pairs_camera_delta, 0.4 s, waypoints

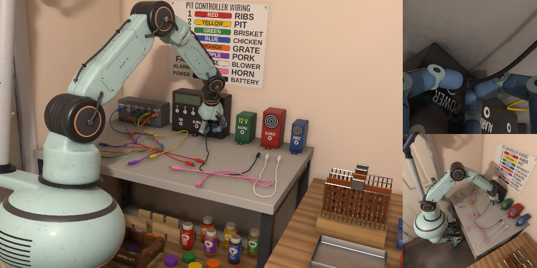R 32 -12 1691, -3 72 69, -100 -5 1, 9, tips 0 -17 135, 8 9 128, -5 7 131. Base. Camera 529, 4 -95 -30

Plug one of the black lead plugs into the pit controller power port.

position x=-2 y=+0 z=-5 rotation rx=+0.5 ry=-0.2 rz=-0.6 grip=+21 thumb thumb_x=+0 thumb_y=-5 thumb_z=-3 index index_x=+14 index_y=+3 index_z=+6 middle middle_x=-14 middle_y=+4 middle_z=+2 | base forward=+0 left=+0 turn_left=+0.0
